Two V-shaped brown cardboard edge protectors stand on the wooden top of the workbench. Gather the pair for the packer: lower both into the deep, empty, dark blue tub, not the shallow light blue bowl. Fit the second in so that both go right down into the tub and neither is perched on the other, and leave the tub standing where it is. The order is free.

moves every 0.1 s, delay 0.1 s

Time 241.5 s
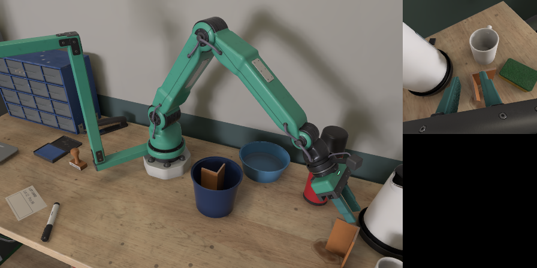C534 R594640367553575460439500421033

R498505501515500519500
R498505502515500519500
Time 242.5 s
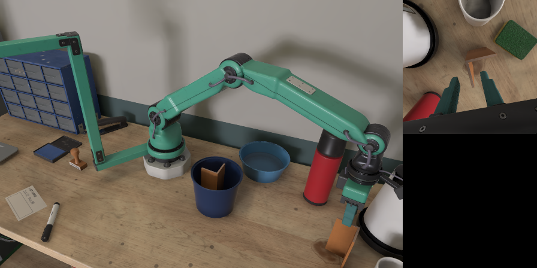C534 R593644368504600497439500421036

hold
hold
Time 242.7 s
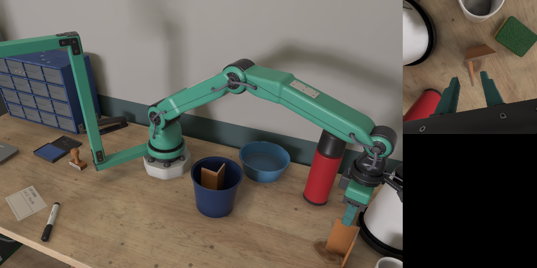C534 R592644368500600500439500421036

hold
hold
R500509500
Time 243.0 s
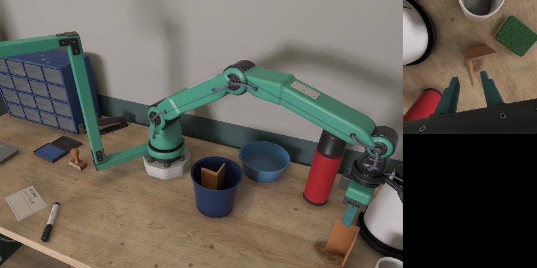C534 R592644368500600500439500421036

R500518499500499500500
R500526499
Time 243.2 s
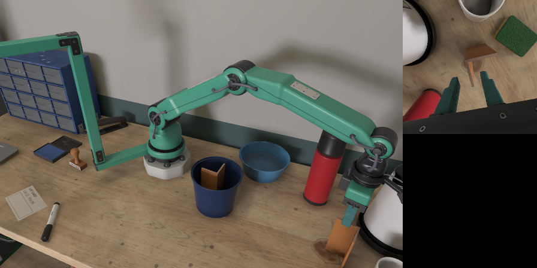C534 R592646368500600500439500421036

R500527499
R500522500
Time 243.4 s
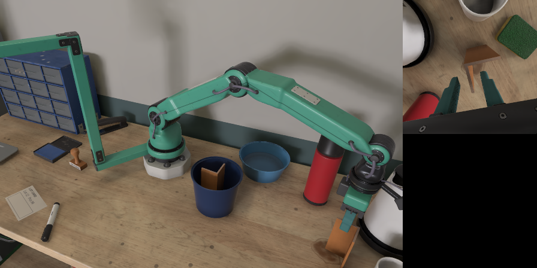C534 R592650368500600500440500420036

R500515500
R500508500
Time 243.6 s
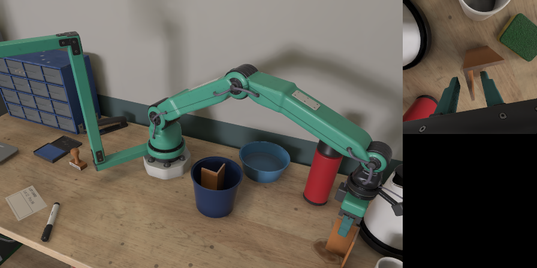C534 R592654368500600500440500420036

hold
hold
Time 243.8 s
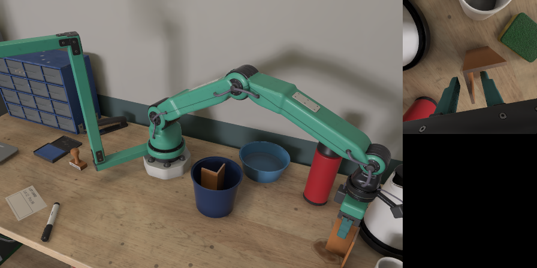C534 R592655368500600500440500420036

R500501500500500500470
hold
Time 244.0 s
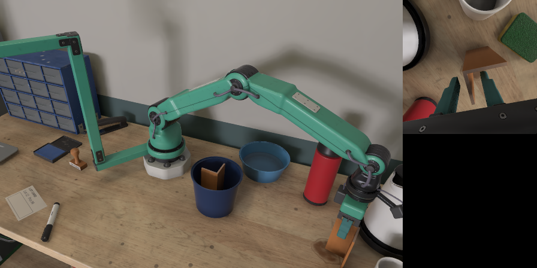C534 R592655368500600500440500420036

hold
hold
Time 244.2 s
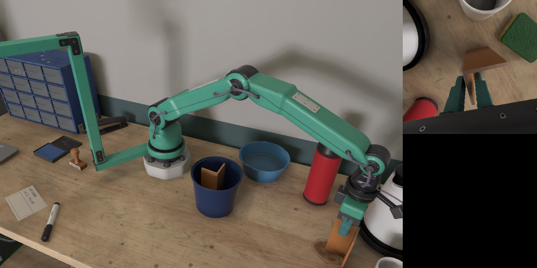C534 R592656368500600500440500420007

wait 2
R500491500
R500480500
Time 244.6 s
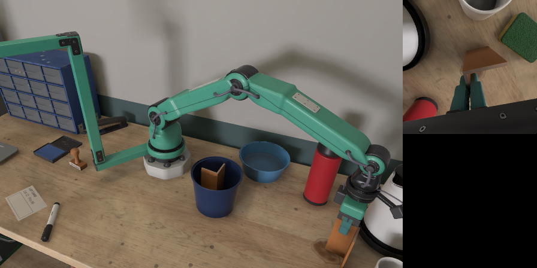C534 R592656368500600500440500420005

R498463501500501500500
R495450503500503500500
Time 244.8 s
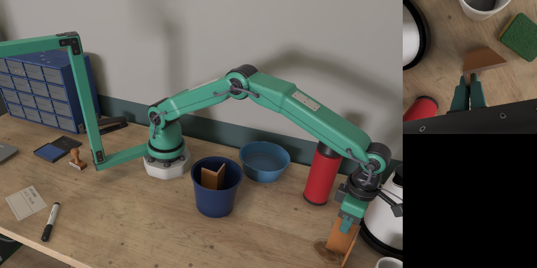C534 R592653368500600500440500420005

R488441507500507500500
R479441512500511500500
